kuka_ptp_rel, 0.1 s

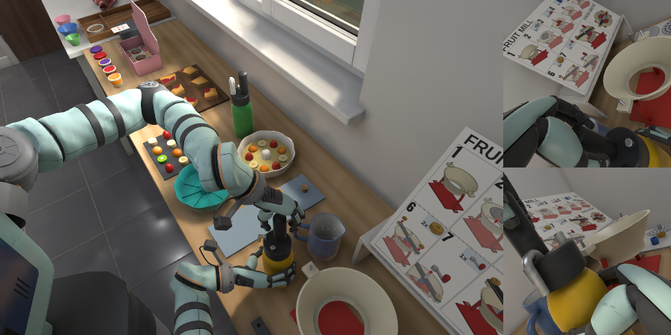R joints 58 -1 -92 71 12 -109 -134, 486 126 896, 79 57 -24, 58 -81 0, 60, tips 13 4 104, 19 76 105, 4 78 105. L joints 62 54 -54 117 76 -95 89, 491 132 1020, -1 0 -100, -98 20 1, 35, tips 13 -15 105, 18 -63 106, 4 -63 106. Torso joints 303. Base. Camera 407 -189 1594, 8 65 -76, 98 -21 -7

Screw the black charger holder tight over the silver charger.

R: GRIP(45.3)
L: PTP_REL {A1 3.37, A2 -2.42, A3 -3.56, A4 -1.34, A5 4.71, A6 -10.24, A7 18.05}
L: GRIP(35.6)
